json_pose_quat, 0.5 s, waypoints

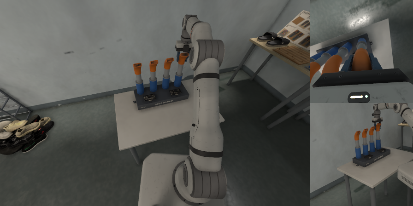R 756 14 291, -1 1 -100, 11 -99 -1, 48. Base. Camera -1 155 753, 62 4 -79, 6 -100 0
{"arm": {"position": [0.756, 0.014, 0.291], "rotation": [0.007, -0.998, -0.056, 0.003], "gripper": 0.048}, "base": [0.000, 0.000, 0.000]}

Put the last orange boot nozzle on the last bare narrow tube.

{"arm": {"position": [0.756, 0.014, 0.283], "rotation": [0.007, -0.986, -0.166, 0.003], "gripper": 0.044}}
